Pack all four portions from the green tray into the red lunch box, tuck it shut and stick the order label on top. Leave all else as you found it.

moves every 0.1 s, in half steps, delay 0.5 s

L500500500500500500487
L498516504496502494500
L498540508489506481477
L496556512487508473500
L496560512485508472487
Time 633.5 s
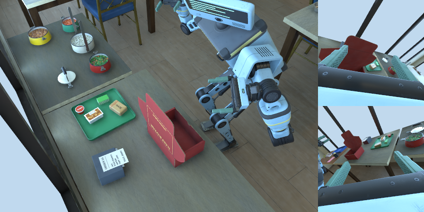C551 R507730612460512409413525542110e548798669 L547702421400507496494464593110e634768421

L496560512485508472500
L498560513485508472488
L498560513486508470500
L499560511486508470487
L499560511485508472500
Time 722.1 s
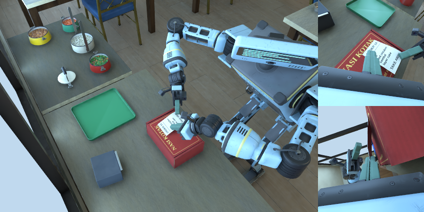C551 R520766448498509400508599509000e521737576 L509761430432561541551500586000e612728369

R500500500500500500513 L501520498
L501512498
hold
hold
hold
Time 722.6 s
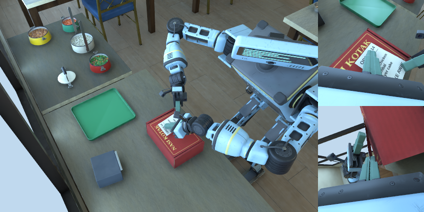C551 R520767448498510401509599510000e521737576 L506771434433561541552500585000e609733371

hold
hold
hold
R498500499
hold
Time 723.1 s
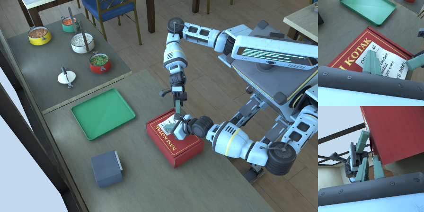C551 R520767448498510401509599510013e521737576 L506772434432561541552500585000e609733371

R498502499
hold
hold
R499498502
R499494506
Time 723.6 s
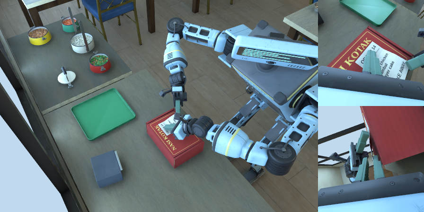C551 R520767448498510401509599510013e521737576 L506772434432561541552500585000e609733371

R500492518
R499494529
R497494537
R494490539500502500500
R478482545499508502500
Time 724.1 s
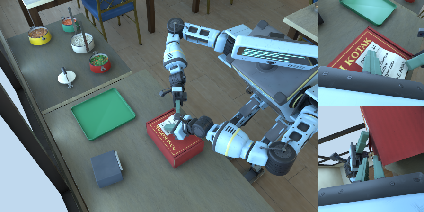C551 R520767448498510401509599510013e521737576 L506772434432561541552500585000e609733371

R458472548498516504500
R442466549497522505500
R430462546498526508527
R422464539498528508500
R418466535496530507539
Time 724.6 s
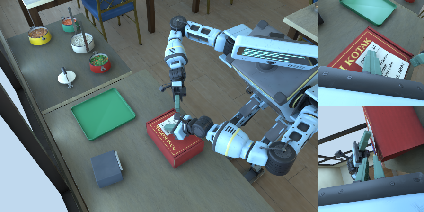C551 R519764457497510401509599510013e528740587 L506772434432561541552500585000e609733371

R414466533496532507500
R417468532498532508500e504492504
R445480520500520504500e501500503
R479494507 Le499492502
R497498501500502500500
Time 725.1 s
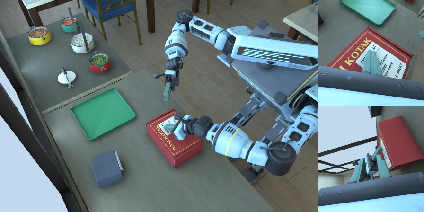C551 R502755469474507404505600506042e535736596 L506772434432561541552500585000e609733371

R500500500
hold
L508508506
L519508516
L526508520
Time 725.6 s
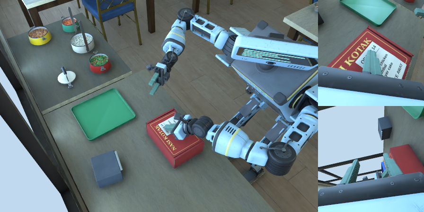C551 R488749474457505410502600504060e536735596 L506772434432561541552500585000e609732371

L526508520
L527508518
L529508519
L529508519
L529506519
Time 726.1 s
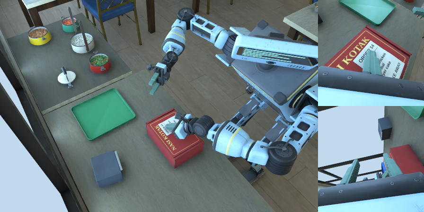C551 R488749474457505410502600504060e536735596 L508772436432561541552500585000e610731370

L530506520499500497500
L530506520
L530506517e504498497
L528506516e504498497
L519506512e504496497
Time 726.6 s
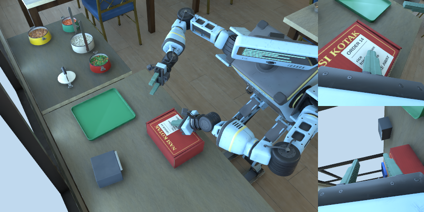C551 R488749474457505410502600504060e535735596 L515772441432561541552500586000e612731369

Le500500500
hold
hold
L504474500
L512446495498496499513
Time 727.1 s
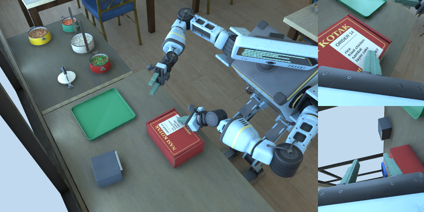C551 R488749474457505410502600504060e536735596 L523772445432561541552500586000e613730368

L528432476500486500500e530460484
L548440453502476501526e553464470
L562448435501470503500e569472461
L568454427500466504518e575478462
L569456425501466503500e578482465
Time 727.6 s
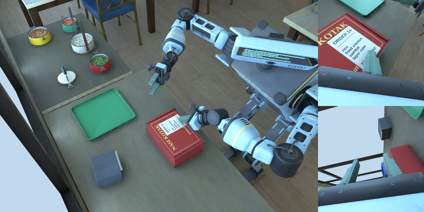C551 R488750474457505410502600504060e536735596 L524769446432561541552500586000e614727367

L569458425501466503518e580480470
L570458423501464503500e582478474
L564460429501466503500e578480479
L542474456501480503500e547492490
L514492485500492500500
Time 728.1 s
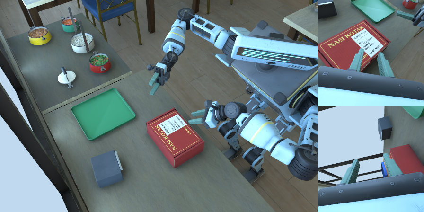C551 R488749474457505410502600504060e536735596 L538754431423559523529501596045e632720358

hold
hold
hold
hold
hold
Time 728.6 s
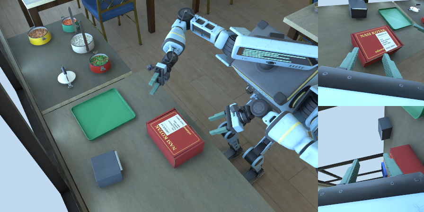C551 R488749474457505410502600504060e536735596 L553745415418557503504500600060e647717354

L502500501
hold
hold
hold
hold
hold
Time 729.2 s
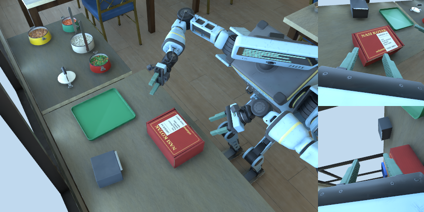C551 R488749474457505410502600504060e535735596 L553745415418558503503500600060e647717354

hold
hold
hold
hold
hold
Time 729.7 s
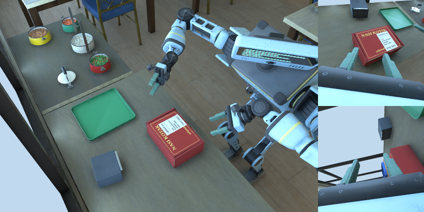C551 R488749474457505410502600504060e535735596 L553745415418557503503500600060e647717354

hold
hold
hold
hold
hold
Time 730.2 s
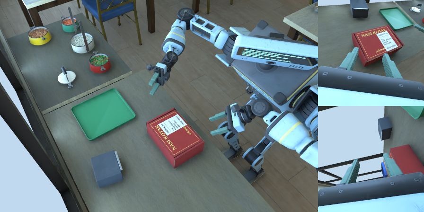C551 R488749474457505410502600504060e535735596 L553745415418557503503500600060e647717354

done
